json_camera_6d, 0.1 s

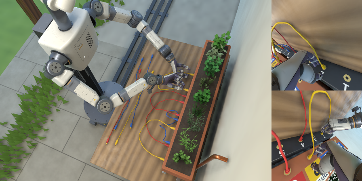R 295 -22 1379, 88 46 -14, 38 -48 79, 27, tips 15 26 124, 24 68 126, 6 68 125, -10 40 67, -21 39 59. L 370 -132 1536, 96 26 -7, 23 -92 -32, 27, tips 15 -26 125, 24 -68 125, 6 -67 125, -10 -40 66, -21 -39 59. Base. Camera 1422, -10 -42 -90
{"right": {"position": [0.295, -0.022, 1.379], "rotation": [-0.293, 0.746, 0.598, 0.379, -0.484, 0.789], "gripper": 0.027, "thumb": [0.015, 0.026, 0.124], "index": [0.024, 0.068, 0.126], "middle": [0.006, 0.068, 0.125], "ring": [-0.010, 0.040, 0.067], "little": [-0.021, 0.039, 0.059]}, "left": {"position": [0.370, -0.132, 1.536], "rotation": [0.149, -0.294, 0.944, 0.226, -0.919, -0.322], "gripper": 0.027, "thumb": [0.015, -0.026, 0.125], "index": [0.024, -0.068, 0.125], "middle": [0.006, -0.067, 0.125], "ring": [-0.010, -0.040, 0.066], "little": [-0.021, -0.039, 0.059]}, "base": [0.000, 0.000, 0.000]}

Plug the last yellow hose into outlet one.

{"right": {"position": [0.287, -0.030, 1.370], "rotation": [-0.294, 0.745, 0.599, 0.379, -0.484, 0.789], "gripper": 0.027, "thumb": [0.015, 0.026, 0.124], "index": [0.024, 0.067, 0.126], "middle": [0.006, 0.067, 0.125], "ring": [-0.010, 0.040, 0.067], "little": [-0.021, 0.039, 0.060]}, "left": {"position": [0.361, -0.138, 1.525], "rotation": [0.150, -0.294, 0.944, 0.225, -0.920, -0.322], "gripper": 0.027, "thumb": [0.015, -0.026, 0.125], "index": [0.024, -0.067, 0.125], "middle": [0.007, -0.067, 0.125], "ring": [-0.010, -0.040, 0.066], "little": [-0.021, -0.039, 0.059]}, "base": [0.000, 0.000, 0.000]}
